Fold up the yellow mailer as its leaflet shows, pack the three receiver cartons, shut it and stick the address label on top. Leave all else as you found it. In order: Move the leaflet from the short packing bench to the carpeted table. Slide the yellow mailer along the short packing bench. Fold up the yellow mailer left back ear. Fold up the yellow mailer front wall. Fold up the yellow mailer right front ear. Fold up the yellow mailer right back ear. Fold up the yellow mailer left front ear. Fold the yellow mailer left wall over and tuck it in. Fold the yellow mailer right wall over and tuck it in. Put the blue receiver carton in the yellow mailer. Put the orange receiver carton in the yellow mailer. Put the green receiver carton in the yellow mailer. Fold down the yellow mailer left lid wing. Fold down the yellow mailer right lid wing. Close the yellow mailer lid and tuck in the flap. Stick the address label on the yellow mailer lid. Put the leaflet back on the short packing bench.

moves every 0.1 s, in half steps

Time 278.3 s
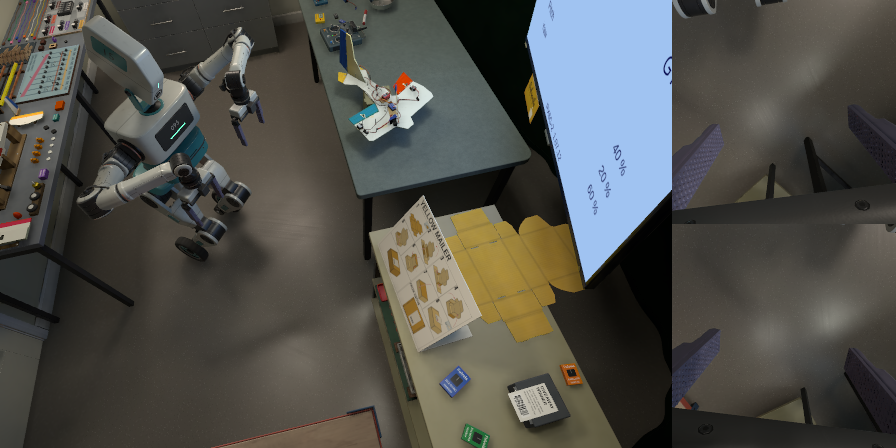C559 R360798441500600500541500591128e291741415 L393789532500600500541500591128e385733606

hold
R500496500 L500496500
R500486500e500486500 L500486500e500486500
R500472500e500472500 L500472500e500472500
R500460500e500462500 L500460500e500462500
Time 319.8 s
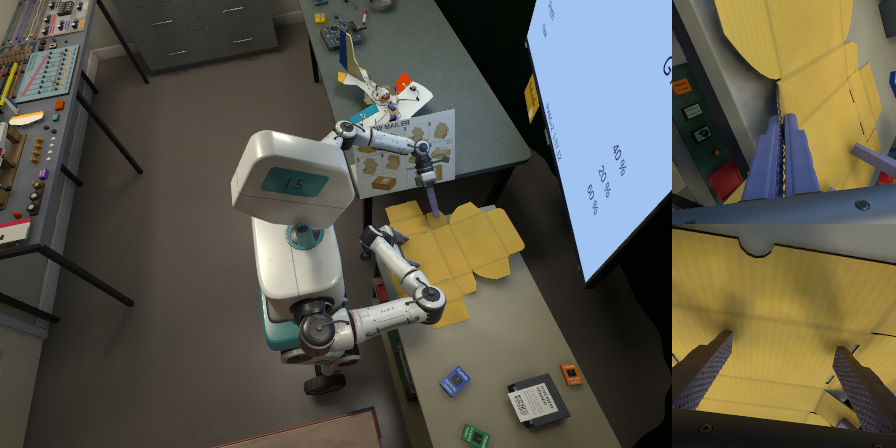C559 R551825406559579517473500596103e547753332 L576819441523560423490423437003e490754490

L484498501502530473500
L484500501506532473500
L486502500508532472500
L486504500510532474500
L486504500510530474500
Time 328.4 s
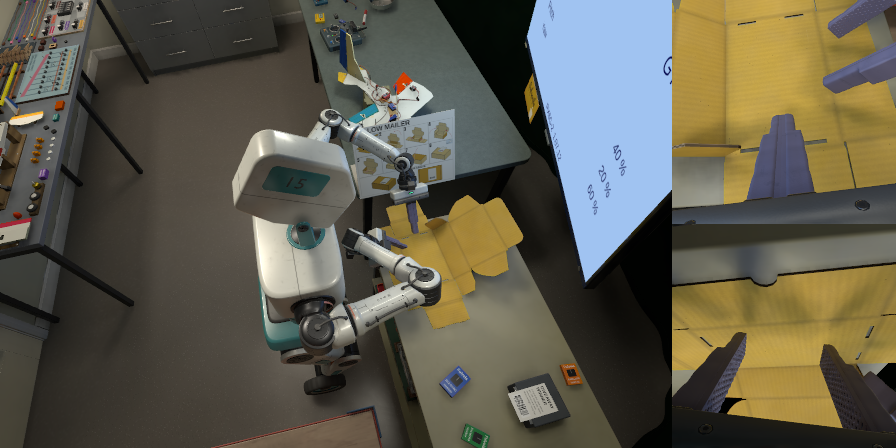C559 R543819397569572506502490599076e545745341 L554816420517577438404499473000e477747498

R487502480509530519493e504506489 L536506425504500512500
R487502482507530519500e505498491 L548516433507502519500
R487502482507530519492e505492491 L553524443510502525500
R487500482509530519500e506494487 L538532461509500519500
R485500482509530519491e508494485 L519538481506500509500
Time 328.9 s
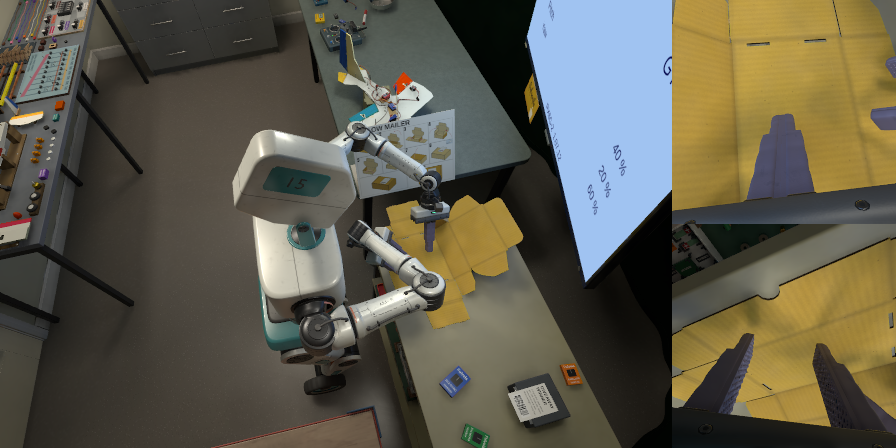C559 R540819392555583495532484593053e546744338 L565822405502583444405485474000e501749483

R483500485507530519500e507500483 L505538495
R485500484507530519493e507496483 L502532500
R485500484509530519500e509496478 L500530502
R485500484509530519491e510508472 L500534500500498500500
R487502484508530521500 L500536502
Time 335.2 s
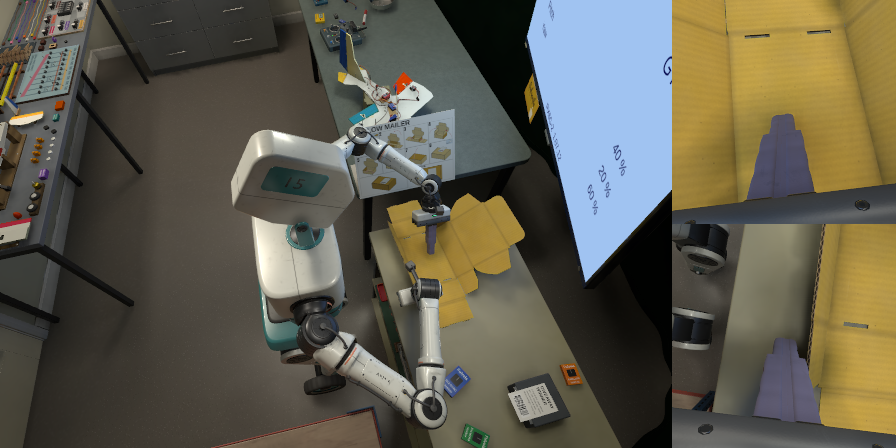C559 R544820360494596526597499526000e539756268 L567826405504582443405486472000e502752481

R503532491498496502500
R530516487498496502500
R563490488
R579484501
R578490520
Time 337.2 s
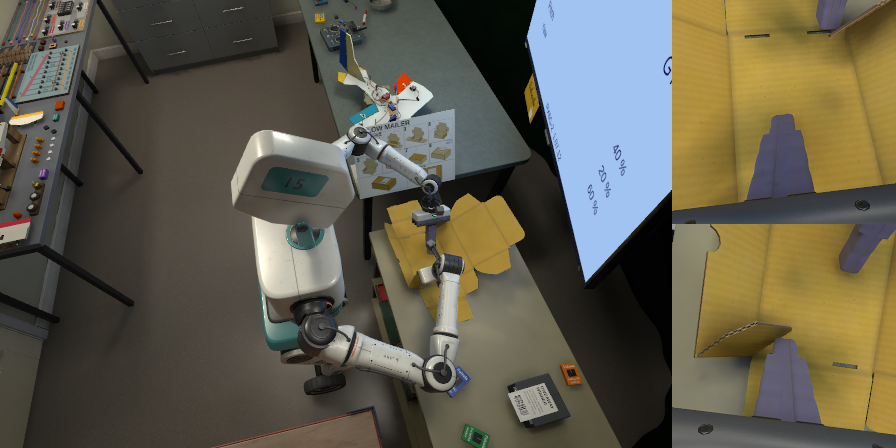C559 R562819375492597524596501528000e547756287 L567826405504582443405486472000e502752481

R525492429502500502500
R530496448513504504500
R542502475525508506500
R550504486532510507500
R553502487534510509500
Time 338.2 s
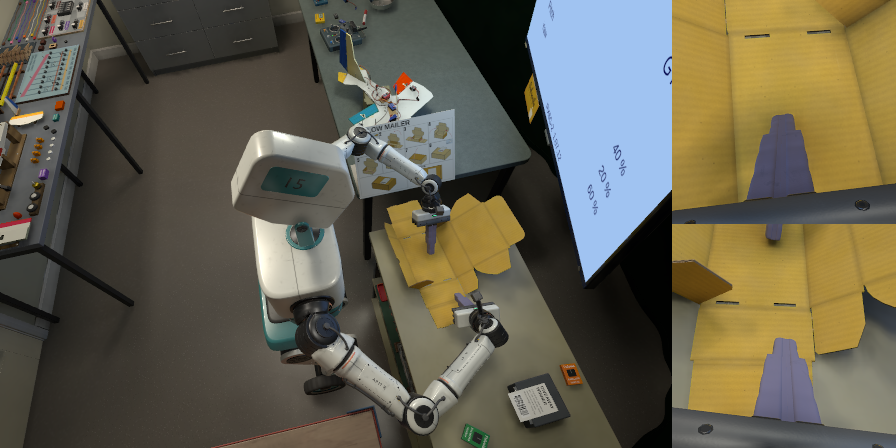C559 R585817360490573568599500515000e535764266 L567826405504582443405486472000e502752481

R566510493527508506500
R578522503517506503500
R583532515506502501500
R569530525
R548522533
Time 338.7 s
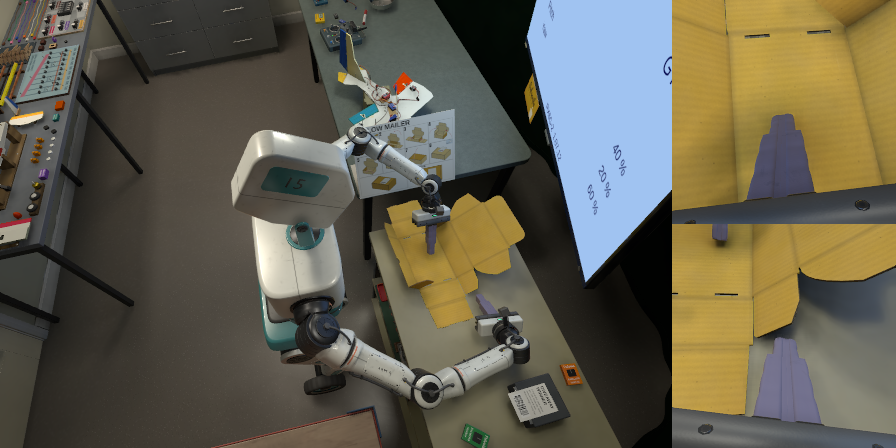C559 R604822362490561578599502512000e542768284 L567826405504582443405486472000e502752481

R520514547
R495506556
R468488530496502499500
R447472499494500499500
R427480486486498498500
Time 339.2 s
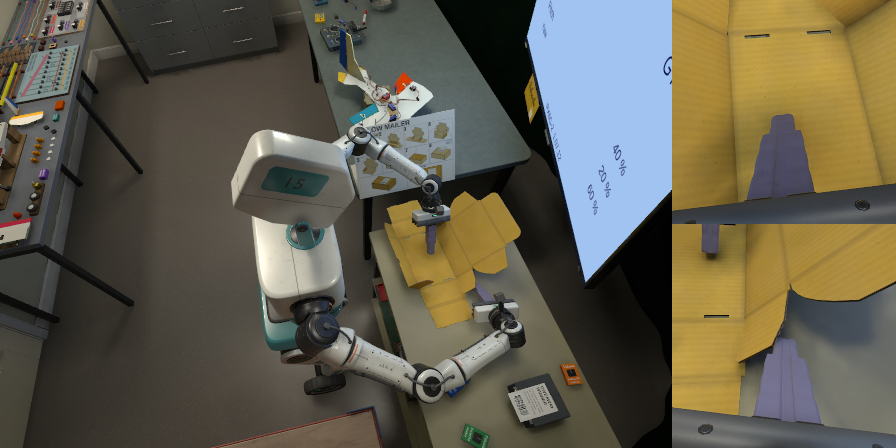C559 R600820370491564576599500511000e541768282 L567826405504582443405486472000e502752481

R421496491482500499500e478476429
R422502507482500499500e486476452
R431498524484498501500
R446498543490500502500
R465498558498504500500
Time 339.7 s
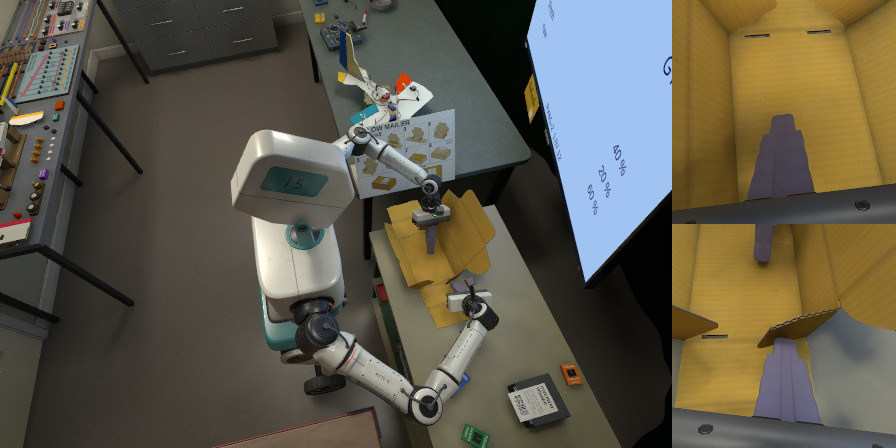C559 R581819374493575566600501510000e538764272 L567826405504582443405486472000e502752481

R485504569500510500500
R504512572500516502500
R525524569500520502500
R538534557500518500500
R528526532500512500500
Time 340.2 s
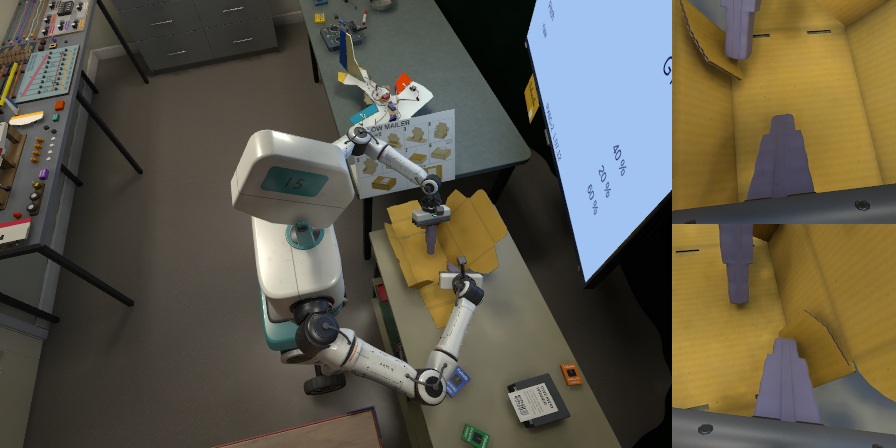C559 R583823391502575566600501496000e542766283 L567826405504582443405486472000e502752481

R509510507500504500500
R487494482500492500500
R471478456500482500500
R480474440502482500500
R496480440500484502500
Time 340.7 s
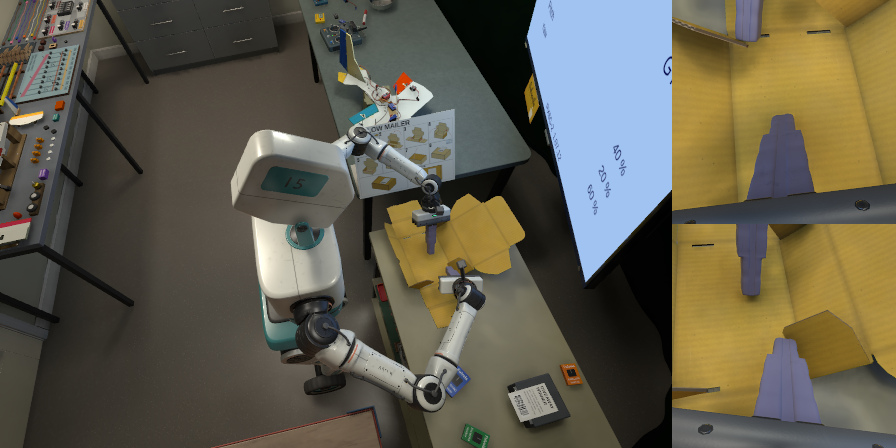C559 R580819384498575566600500503000e540765277 L567826405504582443405486472000e502752481

R520484436500486502500
R536484435498486500500 L485530496
R509498454492484499500 L478502502503500504500
R472512480483480497500 L469474509502500502500
R452518494479480495500 L463460524500498490500
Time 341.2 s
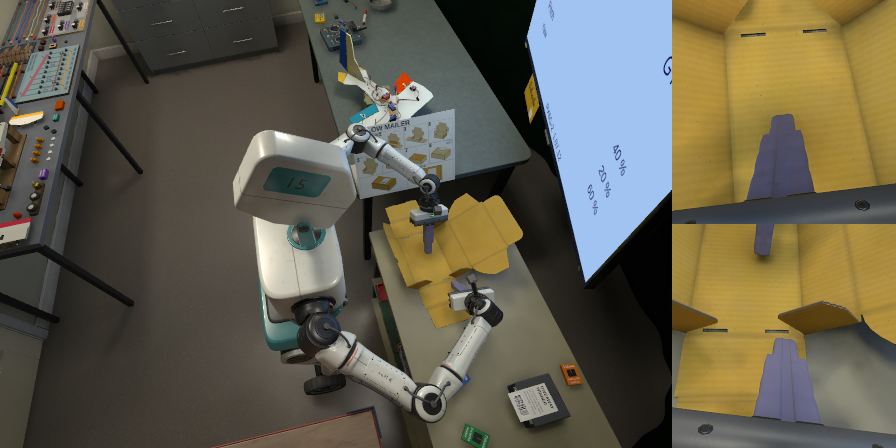C559 R581818371489579561598500518000e540762273 L564824406504583444405485472000e500750483

R455518497481482495500 L462462541499498482500
R466528502486486498500 L456480564508500485500
R481536509492492499500 L453490583518502489500e430470544
R491538508 L452500593526502500500e448462531
R496534503 L454504593532500509500e468468517
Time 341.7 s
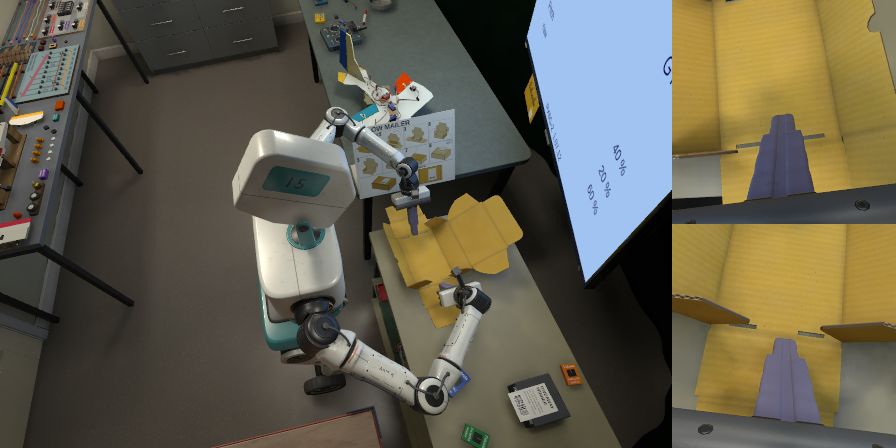C559 R573825372485585550596501528000e541762276 L552818425514588454404500471000e482742496

R500532500 L449504585534500513500
R500538498 L440506577536502512500
R500540498 L430508570536502512500
L429506562532500511500
L456504538520500509500
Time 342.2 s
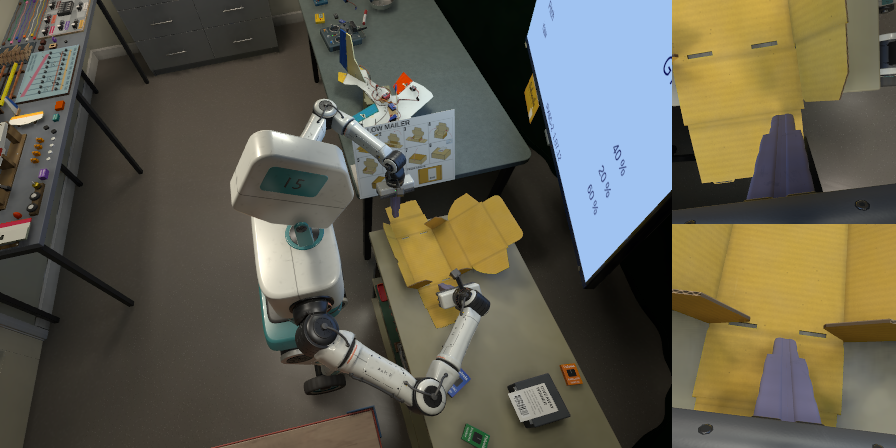C559 R573826372485584552596500528000e541763276 L535819445505599485404501472000e473737500

L488504514509500505500
L502504502
hold
L498504498
L469510487503500508500
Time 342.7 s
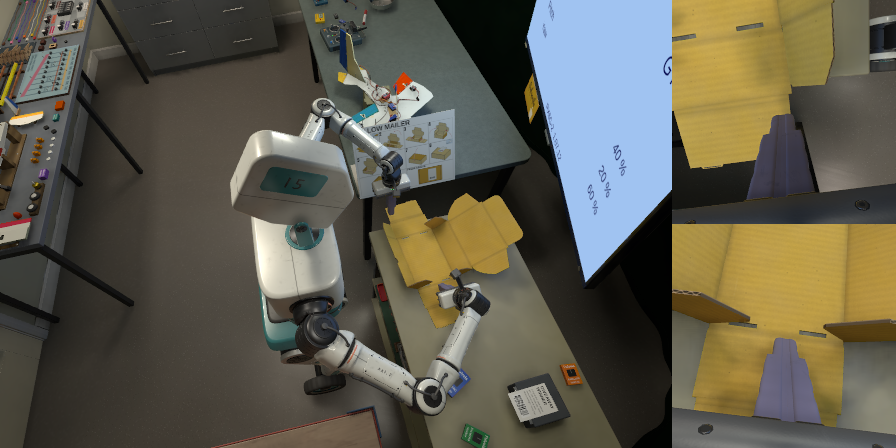C559 R573826372485584552596500528000e541763276 L532819447504599489404501472000e473737500

L441518473507500515500
L440520465506500513500e513500496
L453518461504500510500
L472514456
L488510453
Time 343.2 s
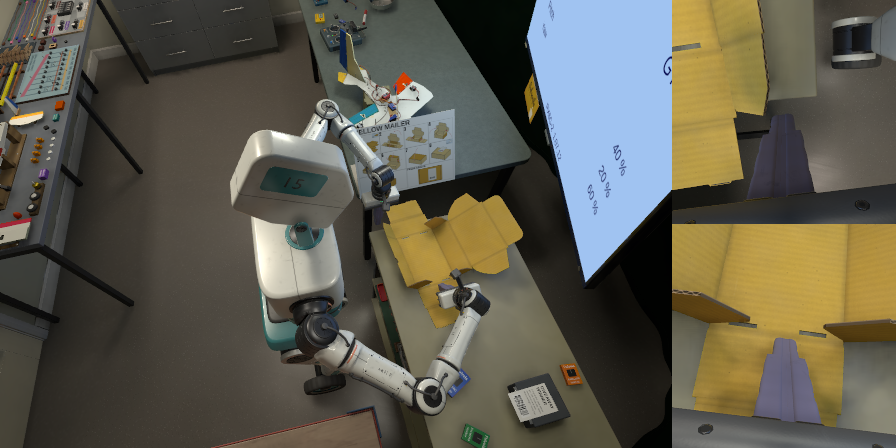C559 R573826372485584552596500528000e541763276 L519823437495600493404494471000e476738499

L508502448
L524496451
L540482483
L552472520
L562482532496498499500
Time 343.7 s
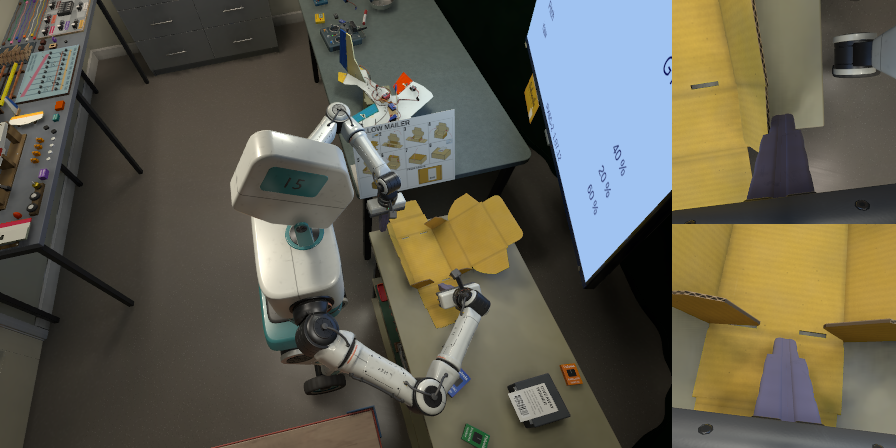C559 R573826372485584552596500528000e541763276 L525819430495600493404493472000e486737495

L567496527491498495500e500494500
L569506513491500493500
L571508500491500493500
L566508485491500493500
L558506472493500493500
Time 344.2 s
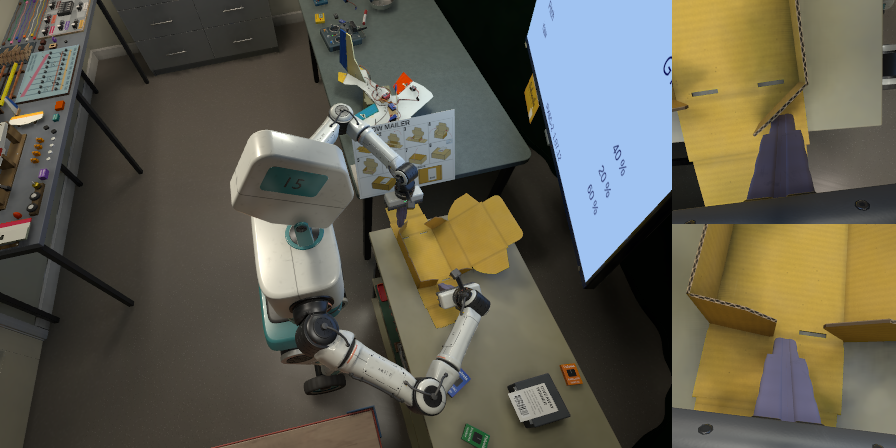C559 R573826372485584552596500528000e541763276 L542819432500599485404495471000e489738493

L543502454493498493500
L527500443490498491500
L508502436489500492500
L493508434489500494500
L476518439493500495500
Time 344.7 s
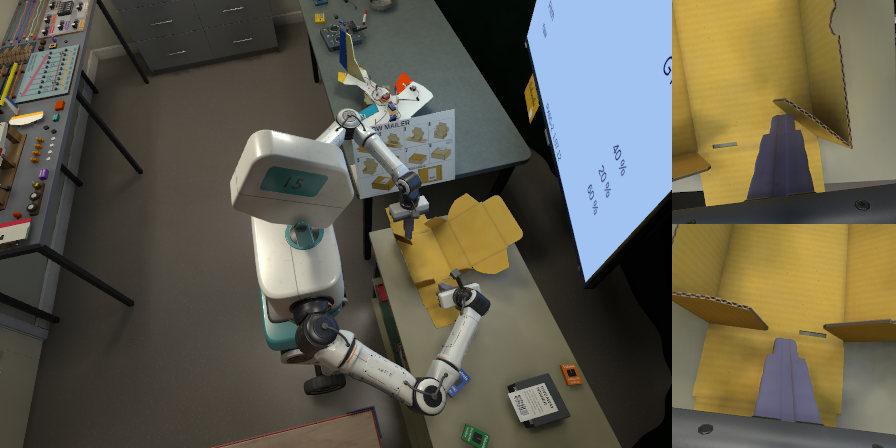C559 R573826372485584552596500528000e541763276 L547820417506597477404499471000e495740489

L465526449e507508495
L475520472498500500500e505504495
L497506496e500500500
L520494523500500502500e495494505
L538484548e487488510
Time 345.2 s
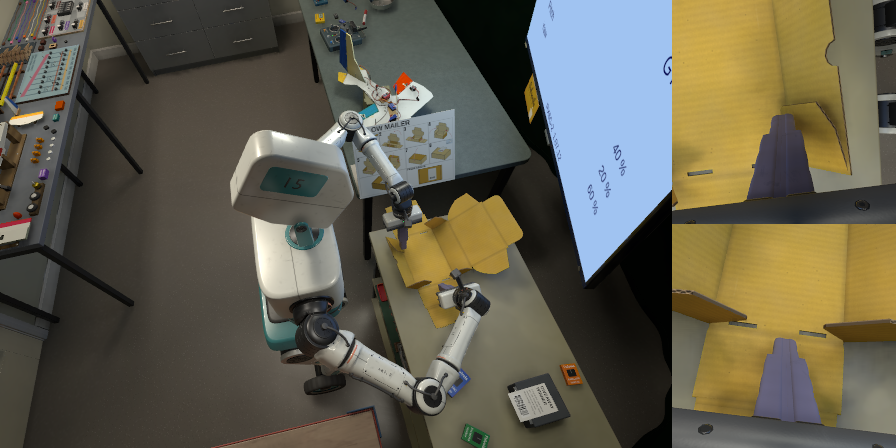C559 R573826372485584552596500528000e541763276 L543822412508597476404500471000e496741488

L534484561505500505500
R500534498 L515490566507500507500
R499498494496500501500 L493492570507500507500
R498458490496500501511 L479494572507498507500
R505424491494498499500 L485496555505486505500
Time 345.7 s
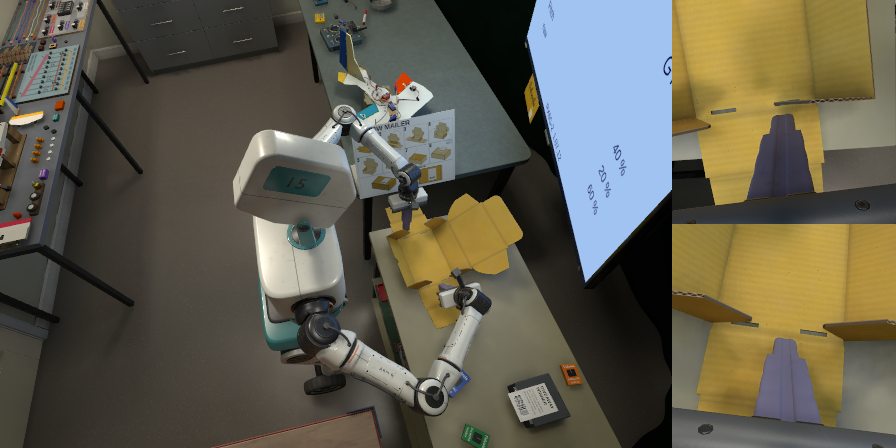C559 R573822371484585550596501528000e541761275 L545818430502598481405497470000e489738493

R511418490490498500540 L498500535503472504500
R514438498480498499540 L508506527501466504500
R515454506471498499540 L510510525501466504500
R512462512467498497540 L508508525499466504500
R508468513465498498540 L506506525499466504500
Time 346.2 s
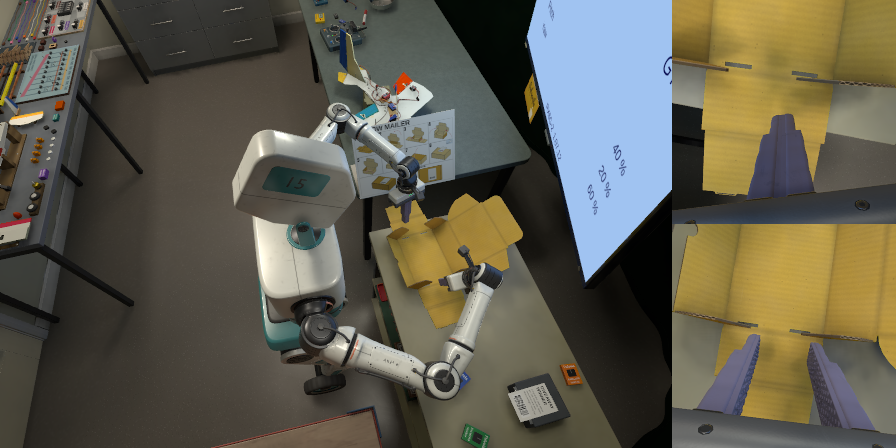C559 R576806371484593532595506529058e548749286 L546819438504598483417494444000e485738495

R503478516465498498540 L508506525501466504500
R499486520465498498540 L508506523501470504500e496494503
R496490523465496498531e511460591 L504504513499482504500
R495490521469496497500e503466583
R496494513481498497500
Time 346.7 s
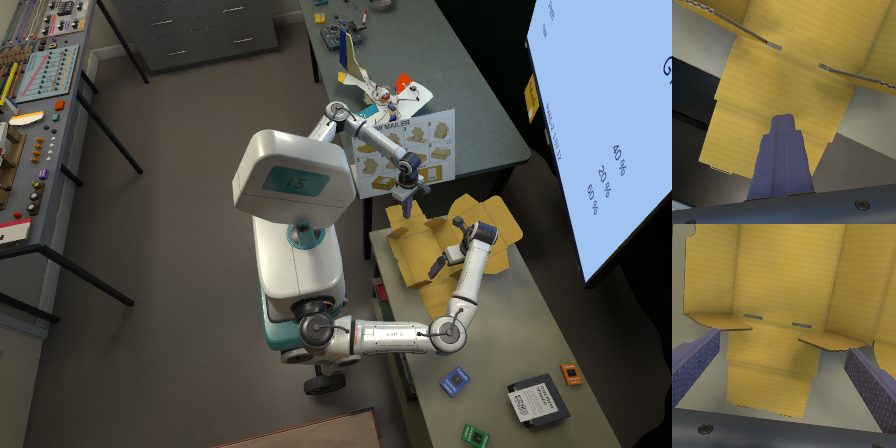C559 R576801377485599500595514529128e553739309 L548820443504598483432490428000e484737495

R499500504
L500502500
hold
hold
hold
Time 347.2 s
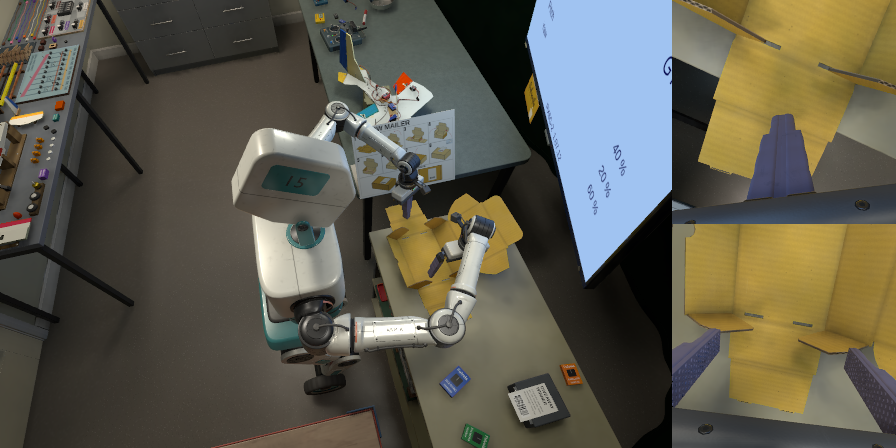C559 R576801377486599497595514529128e553738311 L548820443504598483431491428000e484737495

R498502500 L498498498
R496500501
L498498498
hold
hold
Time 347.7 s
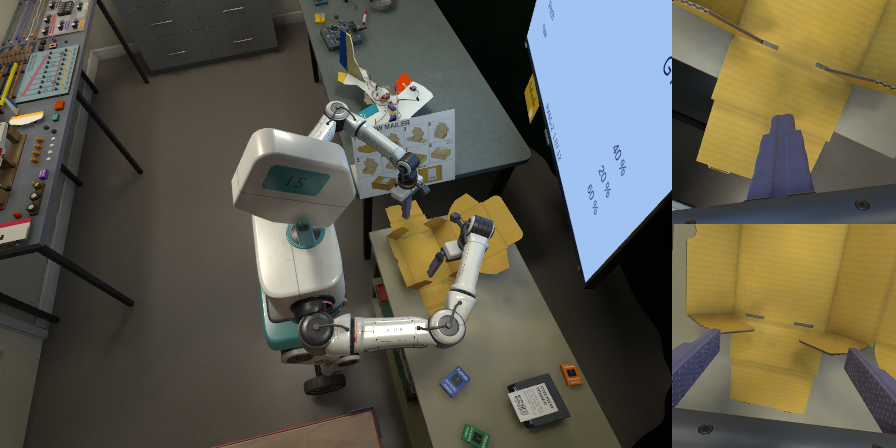C559 R575801377486599497595514529128e553738311 L547820442504598483431491428000e484737496

R500514498 L501500504502514498500
R499526496500502498500 L499500508504530497500
R499530496 L499502508506536497500
R495526497 L499502506504538497500
R483516495 L499500508504538499500
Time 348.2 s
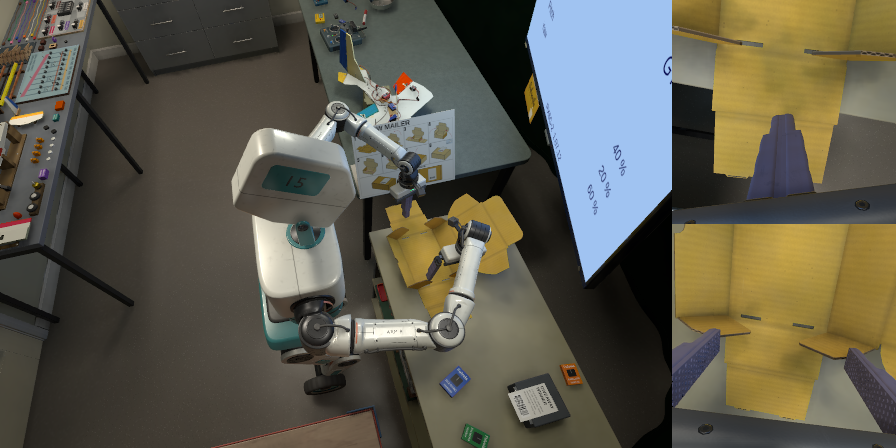C559 R575806376488599498595512528128e553741310 L547820444502599485413494450000e484737495

R468510491500500500500 L499500508504536499500
R470512489501500496500 L499500508504536497500
R478516491503498491500 L499502508504536497500
R483518495504498489500 L499502508506536497500
R485518494504500489482 L499500508506536497500
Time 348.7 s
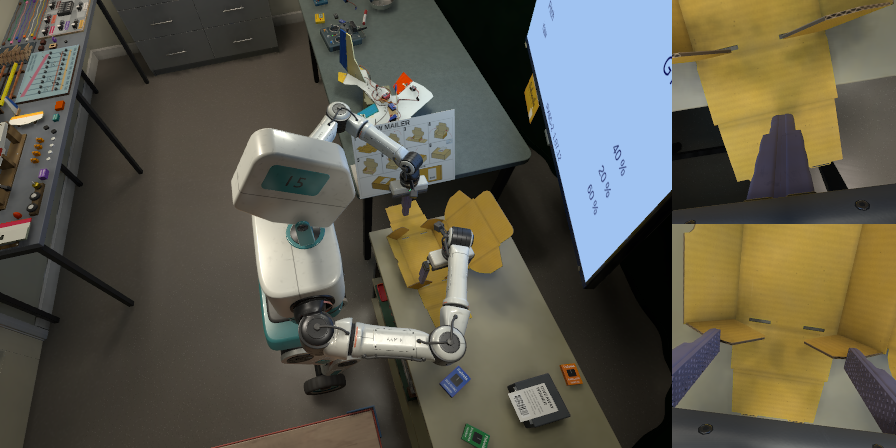C559 R569807375499600501596501528128e552742302 L547820447500599489402498483000e485737495

R489516498 L499500508504536499500
R496518501498500500464 L501500508504536499500
R501520504 L501502508504536497500e508492497
R501522504500500500462 L501500508504536497500
R500522502 L499500508504536497500
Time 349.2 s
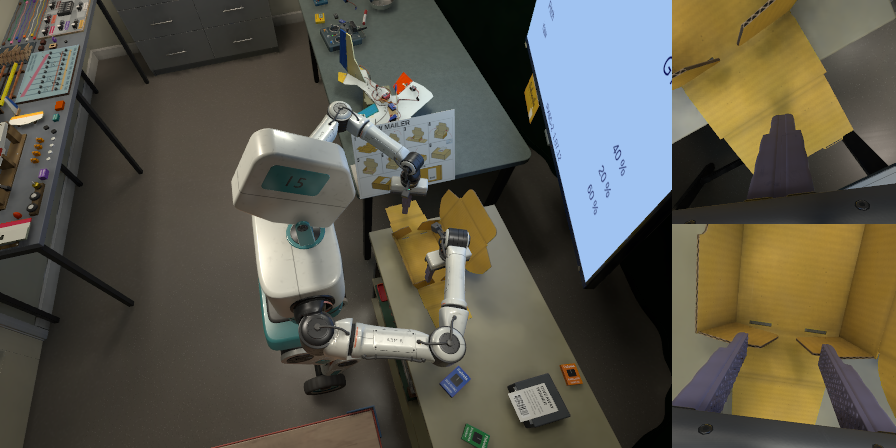C559 R569809375499600501596501528072e552742301 L547820449499600493402500517000e486736494

R501522504502500498483 L499500508504536499500
R501528504 L500502510504536499500
R499528504500500500483 L502500510504536497500
R498534502 L501502508504536497500
R498532502 L501500508506536497500
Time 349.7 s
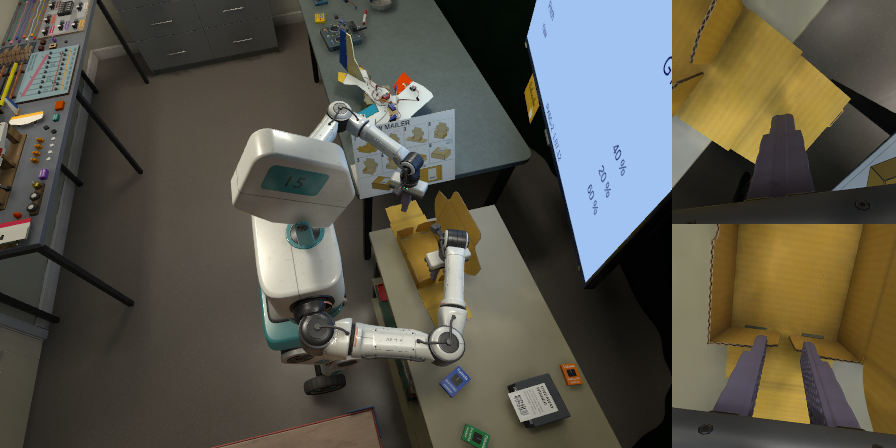C559 R569811376500600502596500528035e552744302 L546820451499600497413501550000e486736494

R498532500 L502502510506536499500
L500504514504536499500
L499506518504536501500
L496506523504536501500
L494506527505536503500
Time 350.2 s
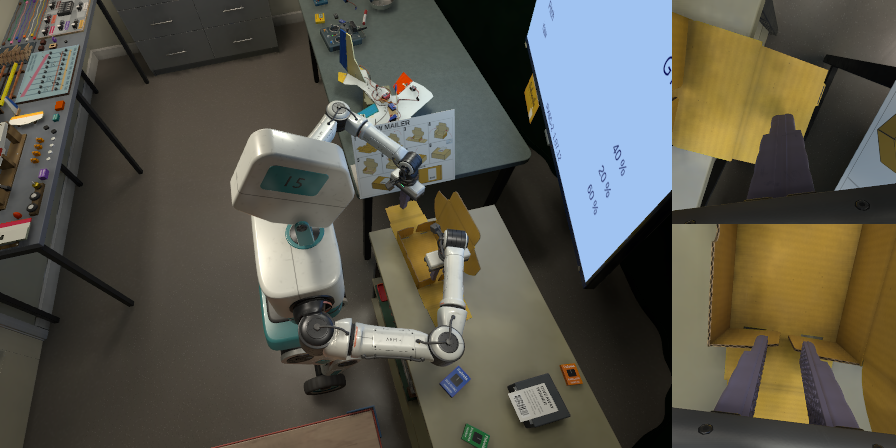C559 R569811377500600503596499528034e552744302 L545820456499600502436498576000e485736495

L493508532505536503500
L493508534505536503500
L491508534505536503500e491494508
L491508534507536503500
L495508529507534503500
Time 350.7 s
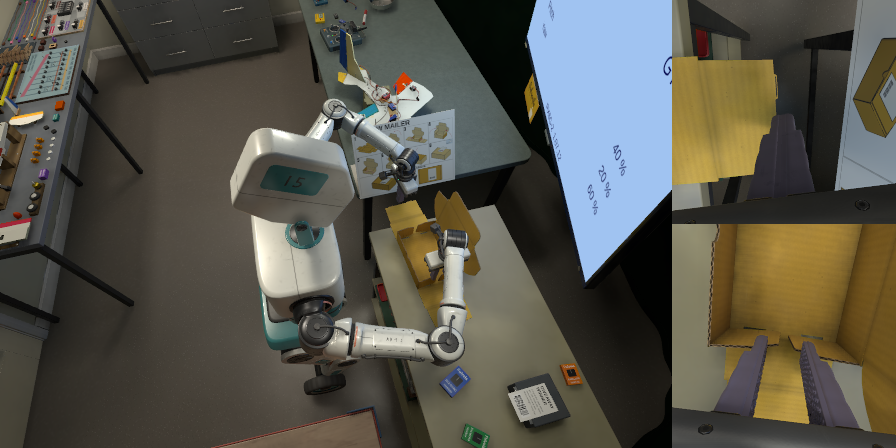C559 R569811377500600503596499528034e552744302 L543822465498600507465492594000e482735496

L497506519503520504500
L501502508500506502500
hold
L502502500
L502504500
L502514500494500499500
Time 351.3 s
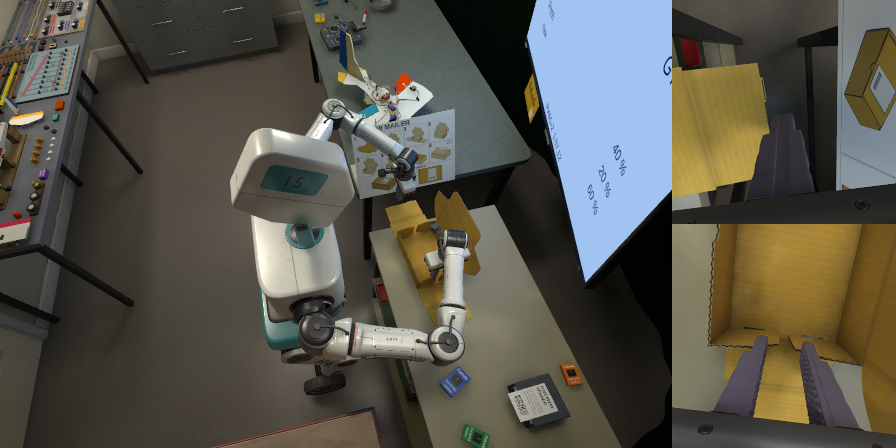C559 R569811377500600503596499528034e552744302 L542823466497600508471492595000e481735497

L504526499489500496500
L504530499491500497500
L504528497
R499530496 L505518491
L506508487
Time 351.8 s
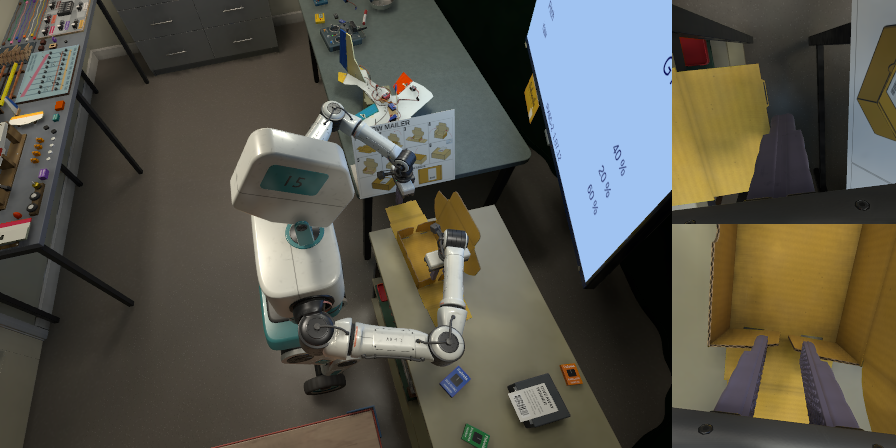C559 R569811377500600503596499528034e552744302 L543829465499600503471497596000e480738497

L508502487
L508498487498500500500
L509482482489500498500
L509464480483502495500
L511460478479502493500
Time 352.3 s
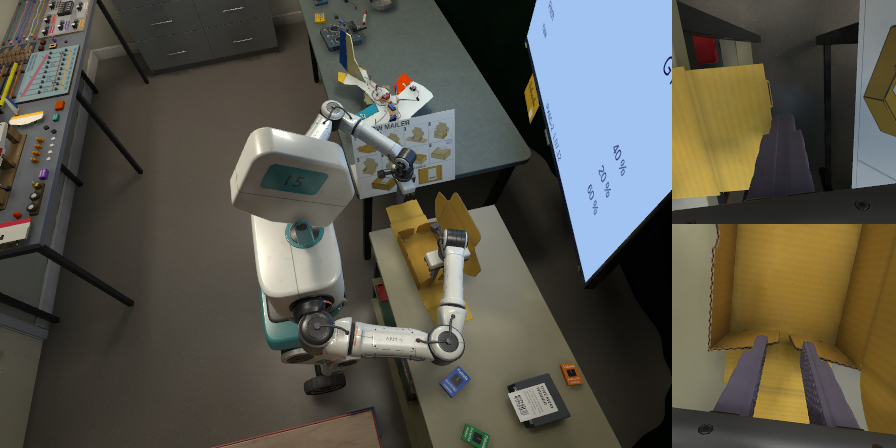C559 R569812377500600503596499528035e552744302 L543825463501600498471502596000e479737498

L507466483479500493500
L507472483479500493500
L510476476479500493500
L513480466474500492500
L515484457470500491500
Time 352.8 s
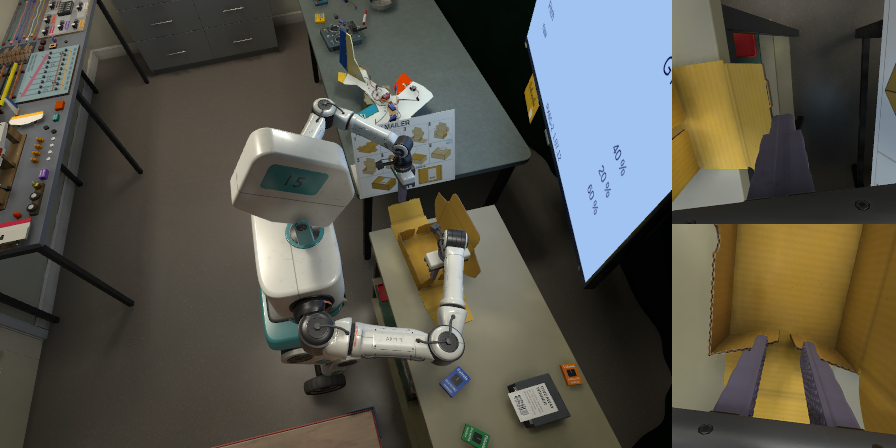C559 R569812377500600503596499528035e552744302 L545818458506597478472522593000e473737500

L518486450468500489500
L520482446466500489520
L519476444468500491500
L519474442470500491537e500502500
L521476440474500492500
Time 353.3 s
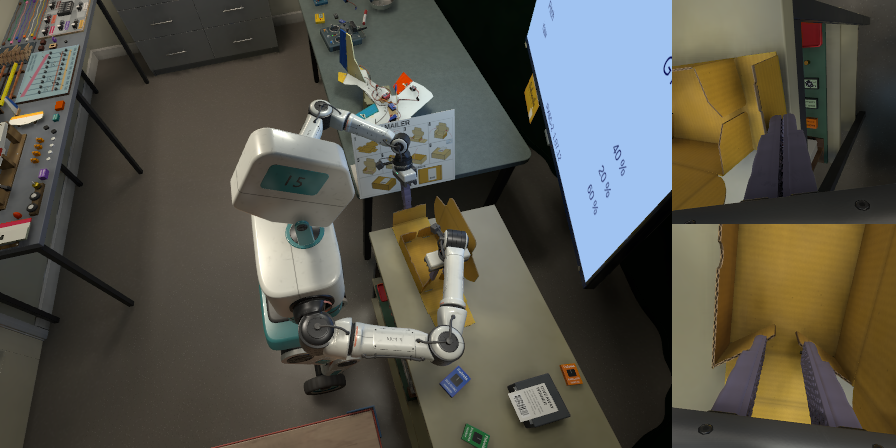C559 R569812377499600503596500529036e552744302 L549812444514586452475550583012e470739501

L520480438481500495536
L522484438485500496500
L522488438489500498500
L521494440494500499500
R499522494498500500497 L519502444498500500503
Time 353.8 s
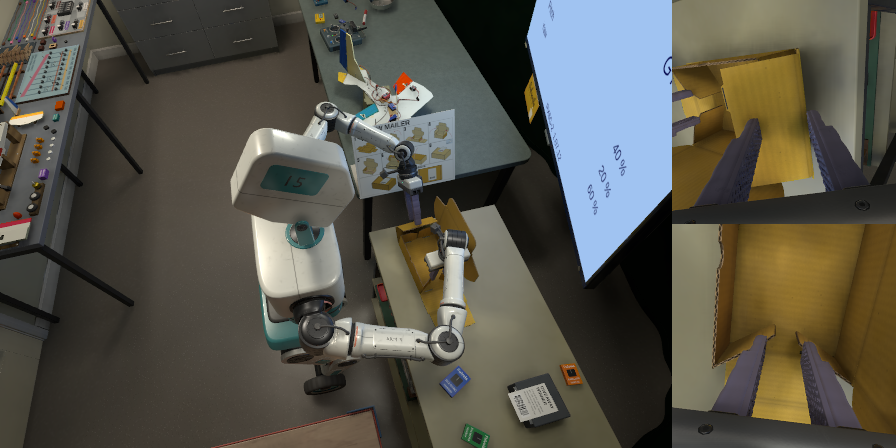C559 R569812377499600503596500529036e552744302 L554807427517579441477561576048e476741499

R499524494 L512508464509500503500
R499524494498500500492 L506510485519500505500
R497526494 L503510495526500508500
R500528498 L502512498526500510500e543472481
R500526498 L502512500526500510500
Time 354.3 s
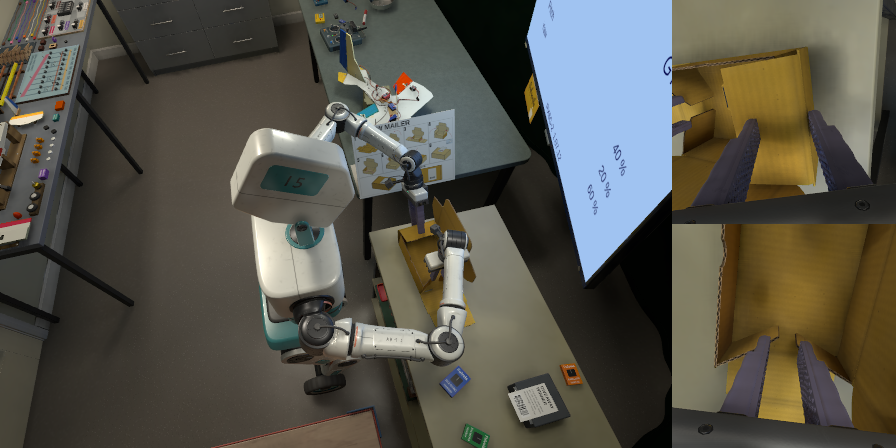C559 R569813377499600502596501529028e552745302 L556809422514588455474547585051e486736494

L502510500524500508500
L502508500
R500526498500502498500 L502506500504502501500
hold
hold
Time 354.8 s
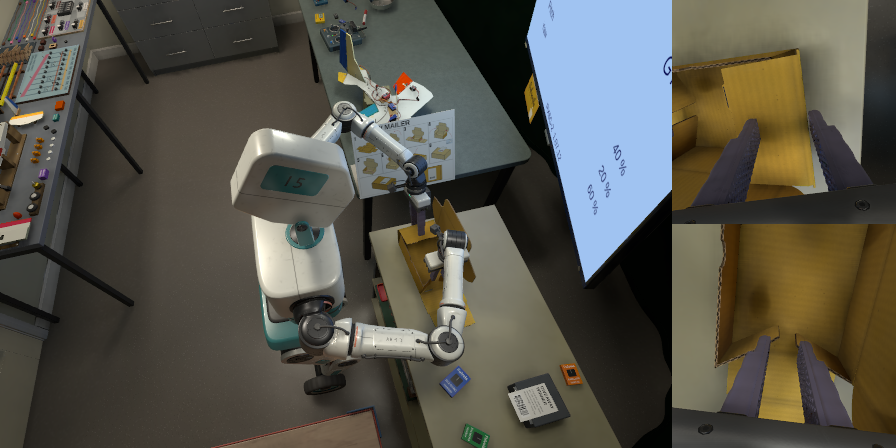C559 R569813377499600502596500528028e552745302 L556810422510593466473536589051e491734491

R503526491 L508502487
R506526485 L514504475502500502500
R509526478 L513512480515500506500
R510526476 L507520491526500508495
R507526481 L504524499530500509500
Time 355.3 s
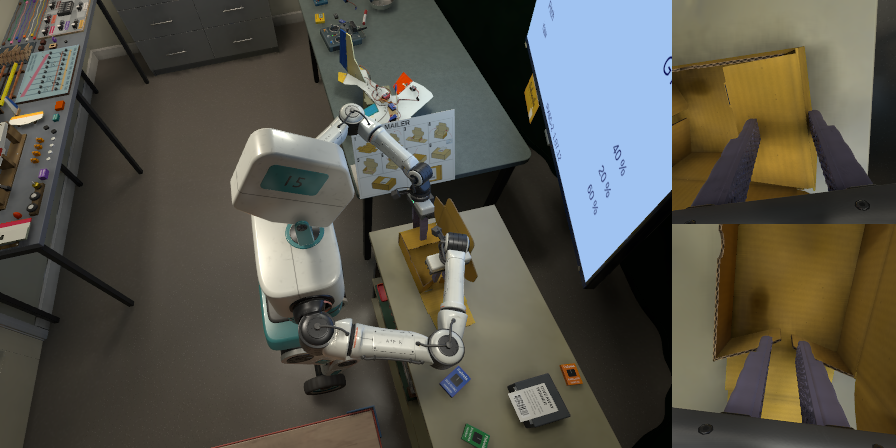C559 R570813375499600503596500528025e552745300 L557812419508597475473526593050e499732486

L503528504532500511490
L501530506532500509500
L501538506528500508491
L499550506515500508500
L499554508505500503489
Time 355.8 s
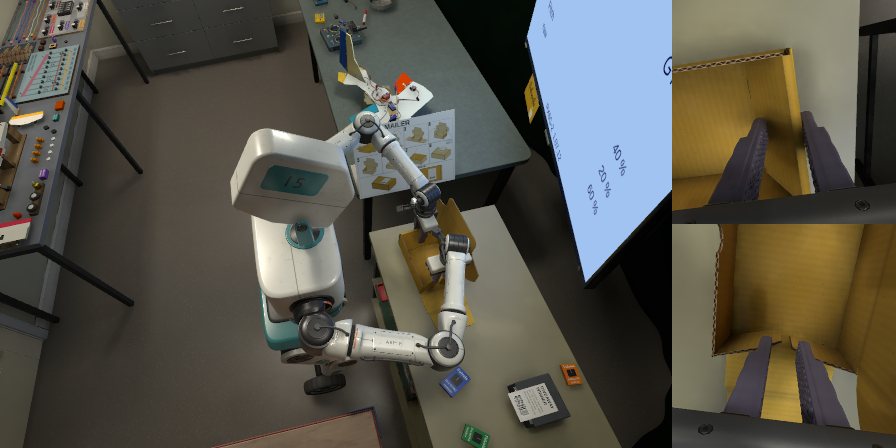C559 R570813374500600503596499528025e552744299 L557820419500600500472500596034e510731474

L498536511
L498514511500500500490
L500502512502500500489
L498502514502500502500
hold
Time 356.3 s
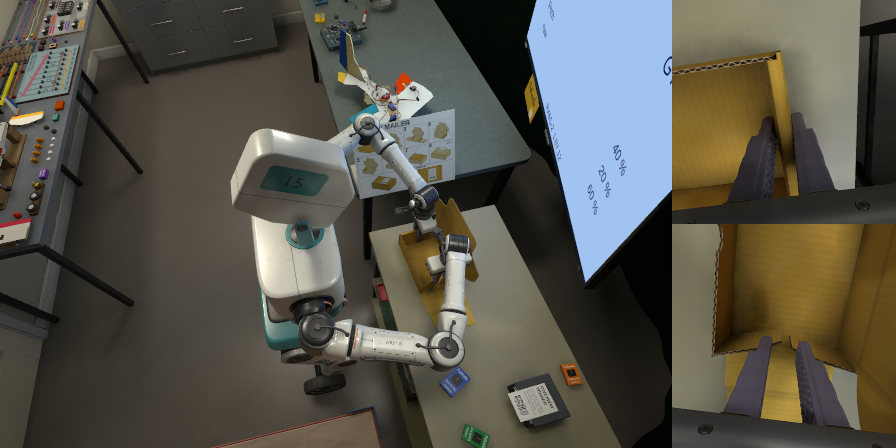C559 R570813374500600503596499528025e552744299 L556824421501600499472501596016e509733475

L500502512502498502492
hold
L501502508502500502497
hold
L501504506
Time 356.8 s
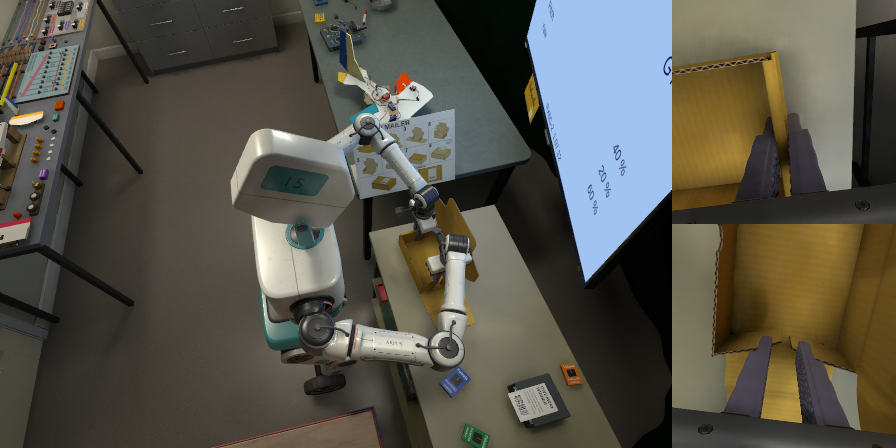C559 R570813374500600503596499528025e552744299 L556824422500600500471500596009e509733475

L501508506
L501516508
L501522508
L501526508e500504500
L499524508
hold
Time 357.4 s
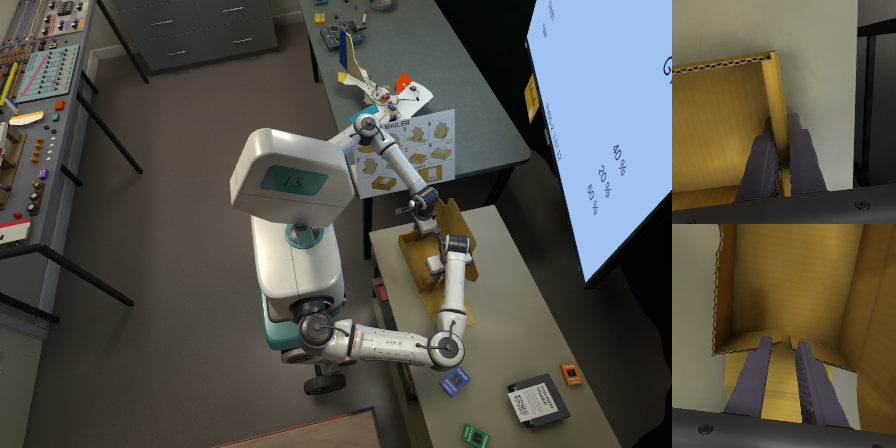C559 R570813374500600503596499528025e552744299 L556825422500600500471500596009e510733475

hold
R499496494498498500500
R496468499500496498500
R490462514507490491500 L499514506
R484470529514484484491
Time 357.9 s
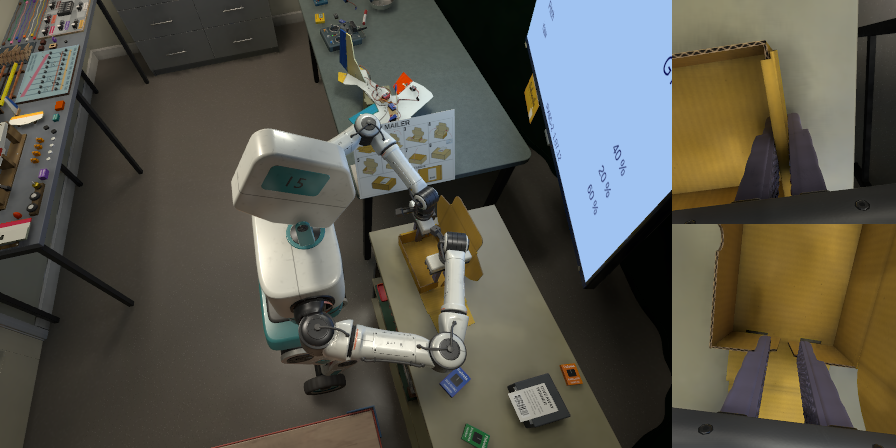C559 R569807374503600505595495531028e552742298 L556826422500600500472500596009e509733475

R479486534519482479500
R478492536521480478487
R478494536519478479500
R478494536519480479496
R478494538519480479500
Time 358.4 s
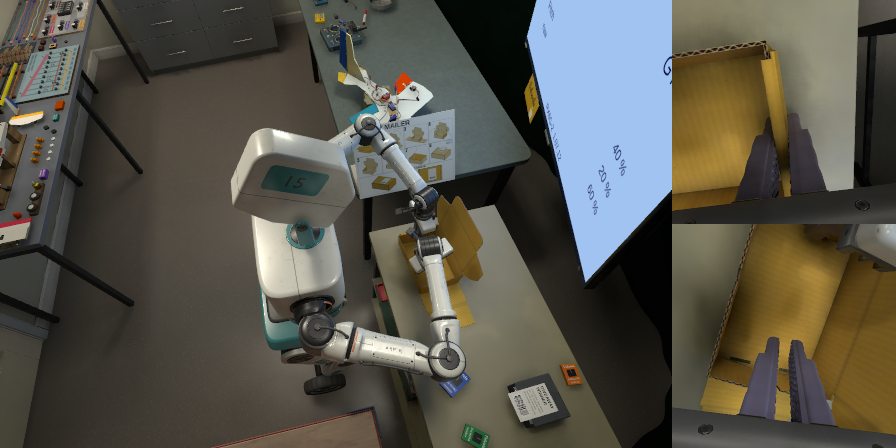C559 R563804384521595525584470545011e551743292 L556826422500600500472500596009e509733475

R476492538519480479497
R476492536521480480500
R476492536521478480500
R476492536521478478500
R474492541519480479494
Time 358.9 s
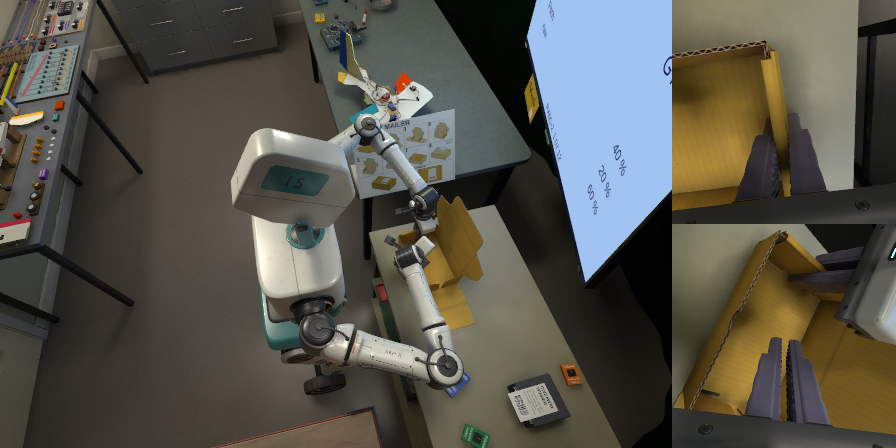C559 R556801394532582547565445552006e549747289 L556826422500600500471500596009e509733475

R472496551519480479500
R471502568519480481500
R473510583515484483500
R475516593514488486500e502534573
R480520574511490490500
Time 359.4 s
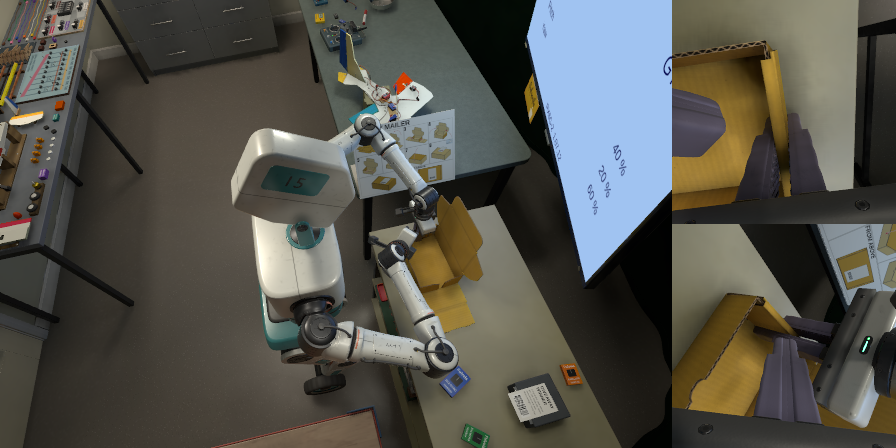C559 R548802414537567564545427551000e549756300 L556826422500600500471500596009e509733475

R489524544505494493500
R497528519 L499514506
R501528506502500500500 L499516506
R502526500 L499518506
R504530497
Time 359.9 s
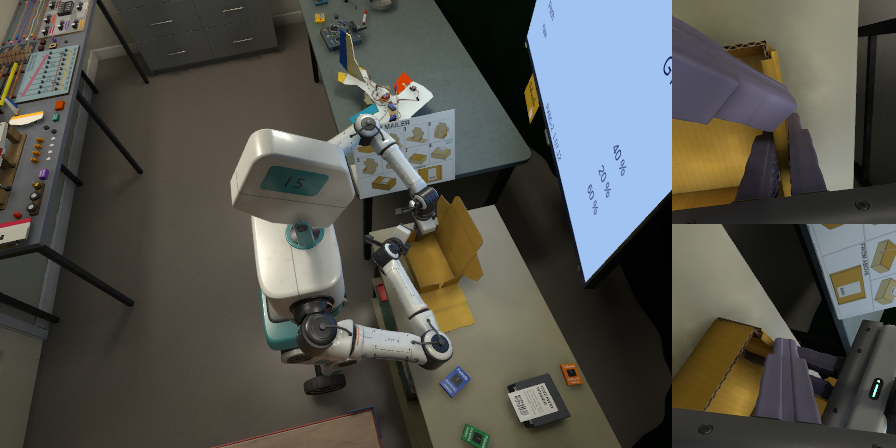C559 R547807420538563568541423549000e548762304 L556826422500600500471500596009e509734475

R503538495 L499520506
R503546495 L499522506
R505556493
R505564491 L497522505
R505564491
